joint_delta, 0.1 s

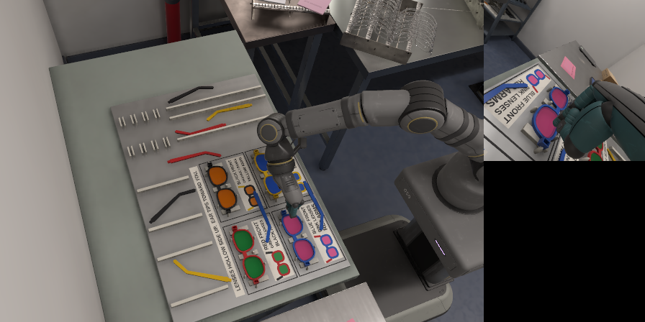R joints 24 52 -3 72 43 84 -133, 496 -88 60, 0 17 -99, -1 99 17, 0, tips 18 37 68, 14 40 105, 5 37 62. Torso joints 568. Base. Camera 864 303 1088, -25 -46 -85, -93 35 9

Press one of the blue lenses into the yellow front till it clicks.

R544550491392484572505500t500500500i500501500m500500500 B500500500
